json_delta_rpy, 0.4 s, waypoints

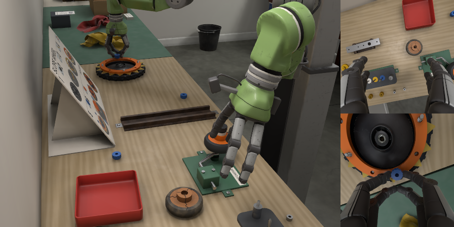R 453 -540 874, 0 0 -100, 93 -36 0, 20, tips 18 -18 147, 18 18 146, -18 6 143, -18 -7 143. L 399 527 1030, 32 -1 -95, -26 -96 -8, 126, tips 18 74 147, 18 -74 147, -18 -74 147, -18 74 147. Base. Camera 677 1061 1438, -25 -84 -48, -96 28 1

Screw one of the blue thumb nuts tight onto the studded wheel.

{"right": {"position": {"x": -8.7, "y": 7.3, "z": -0.2}, "rotation": {"roll": -0.1, "pitch": 0.0, "yaw": -39.4}, "grip": 0.05, "thumb": {"thumb_x": 0.0, "thumb_y": 0.7, "thumb_z": 0.1}, "index": {"index_x": 0.0, "index_y": -0.9, "index_z": 0.0}, "middle": {"middle_x": 0.0, "middle_y": -0.8, "middle_z": 0.2}, "ring": {"ring_x": 0.0, "ring_y": 0.0, "ring_z": -0.1}}, "left": {"position": {"x": 0.1, "y": -0.2, "z": 0.1}}, "base": {"forward": 0.1, "left": 0.0, "turn_left": 0.0}}
